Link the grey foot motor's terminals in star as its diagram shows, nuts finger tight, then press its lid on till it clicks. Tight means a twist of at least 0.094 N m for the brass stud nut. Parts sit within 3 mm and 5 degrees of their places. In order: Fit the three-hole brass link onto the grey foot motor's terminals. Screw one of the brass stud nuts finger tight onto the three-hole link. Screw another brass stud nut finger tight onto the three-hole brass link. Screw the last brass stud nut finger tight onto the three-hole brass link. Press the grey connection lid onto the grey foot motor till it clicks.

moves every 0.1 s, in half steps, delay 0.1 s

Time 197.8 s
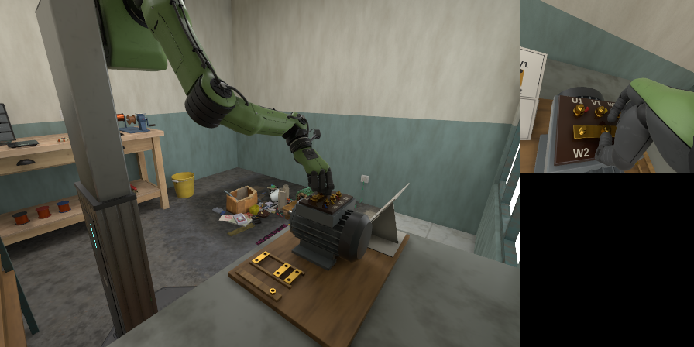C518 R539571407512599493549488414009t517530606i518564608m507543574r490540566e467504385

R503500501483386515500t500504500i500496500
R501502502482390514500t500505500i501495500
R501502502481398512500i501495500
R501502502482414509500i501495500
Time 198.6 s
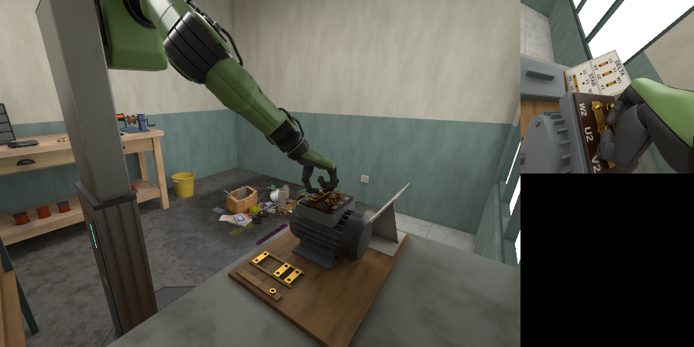C518 R540571407511598482599492515002t518534605i518558608m507543573r490540565e469483367

R499500498500500500500t502517491i504482488m500500497r500500497
R498500501504514498500t502518490i505480487m500500497r500500497
R500502500506524499500m500500497r500500497
R500502500512538496500m500500497r500500497
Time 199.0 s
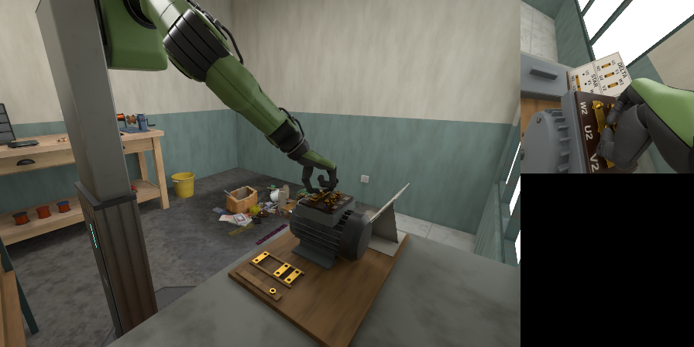C518 R540571407511598482599491512001t518535605i518559609m507544569r490540561e469483367

R498502501515552495500m500500497r500501497
R498504501517568494500
R498504501519580493500m500500497r500501498
R498504501518588491500
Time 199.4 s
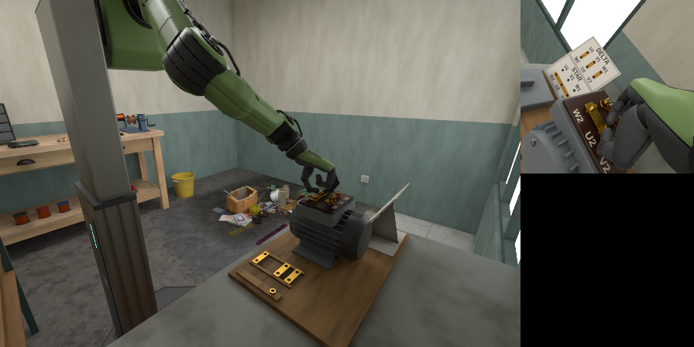C518 R539571407508599489594488467001t518535605i518559609m507544566r490541558e466492372

R498504501517590489500
R498504501514590488500m500501498r500501499
R499504503513590486500
R499502503512590485500
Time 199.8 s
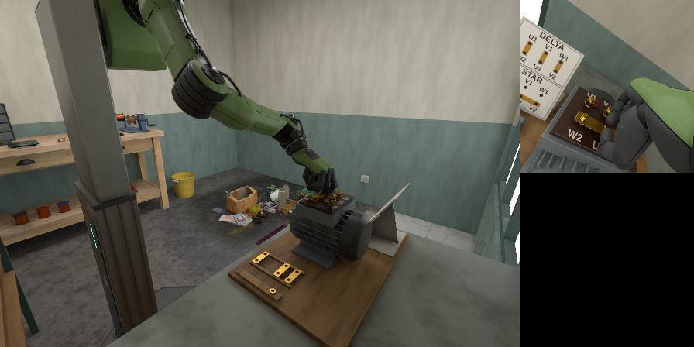C518 R539571407511599494556488418001t518535605i518559609m507544563r490542556e466503384

R501502502509590482500
R502502504508586480500
R502502504505580479500
R502502504503568479500
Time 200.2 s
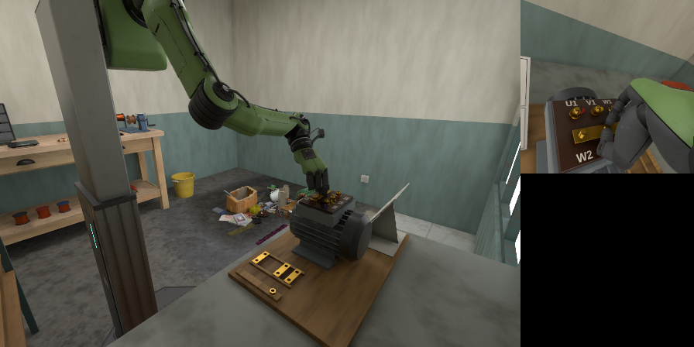C518 R539571407520597490501490401001t518535606i518558609m507545563r490543556e471509396

R504502503500556482500
R504502503500542487500
R504502503499528489500t501514492i503484490
R504502500501518493500t500505498i501494497
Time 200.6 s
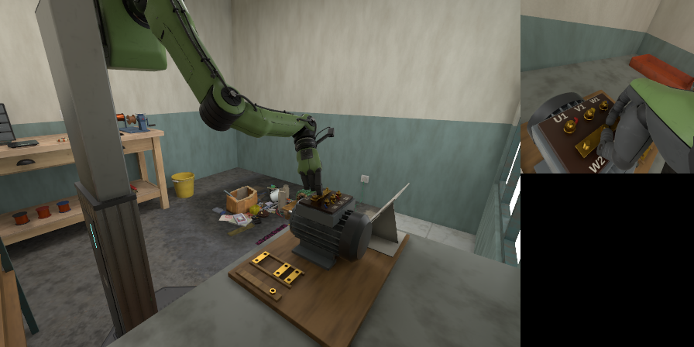C518 R539571408526595483470491405001t518535606i518558609m507545563r490543556e474511403

R504502500501508497500t500499500i500501500
R504500498501488506500t500497500i499502500
R501498497500464513500t501496501i499504500
R495494494497438521500t500494502i499506500m500500501r500500501
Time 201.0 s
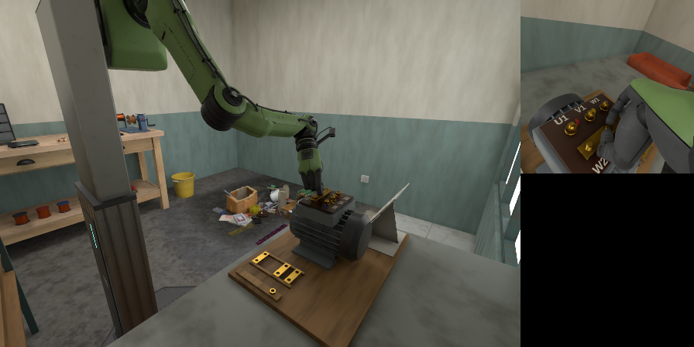C518 R539571407524596485479490403005t518533606i518561609m507545563r490543556e473510401

R490492494495418525500t500495500i499506499m500499506r500498505
R489492492492410524500m500498507r500498506
R490492494492414520500m500499507r500498506
R494494496491432513500m499500505r500500505
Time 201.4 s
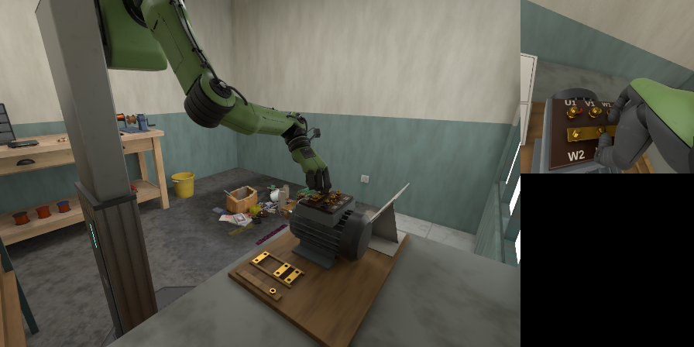C518 R537570406514599492539487409012t518528606i517566608m507543570r490540562e467504386

R497498499494454510500m499501504r500500503
R500500500497476504500
Rr500500501
Ri500499500
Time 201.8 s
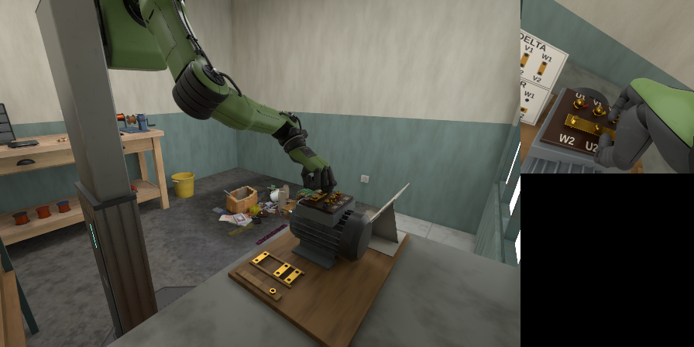C518 R537569405512599492558486420012t518528606i517567608m506544574r490540566e466500380

hold
R501500502500500500500t500501500m500500501
R504502503499496503500t500503499i501497498m501500500r500500499
R506502504499490503500t500502500i500498500m500500501r500499500
R510504506499484503500t500503499i500496499m500500499r500500499
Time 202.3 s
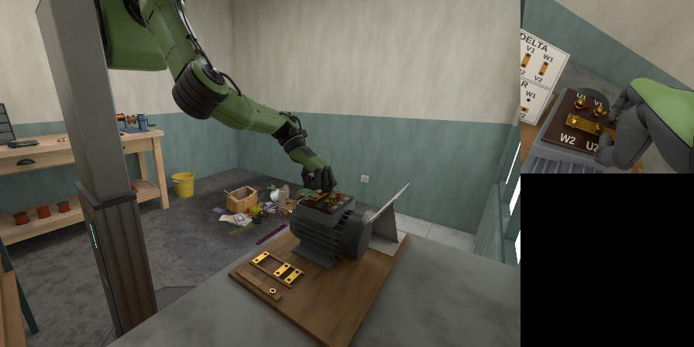C518 R537570406512599492560487421010t518529606i518565607m506543574r490540566e466501381

R513504507499478503500t500506498i501494498m500500497r500500497
R509506504497476504500t500501500i500499500m500501500r500501500
R504506503497476504500t500501501i500498501m500500502r500500502
R500506500497480504500t500501502i500497502r500500502
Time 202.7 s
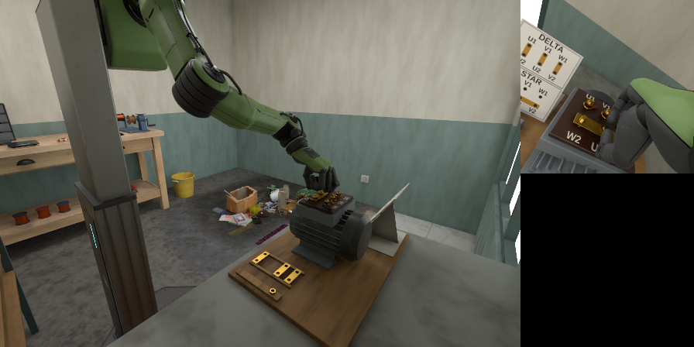C518 R539571407510599493571488431005t518533605i518561607m506544573r490540565e466499379

R498506501499486503500t500503501
Rt500504500i501495500
R500502500t500499500
R500502500t500502498i501495497m500500499r500500499
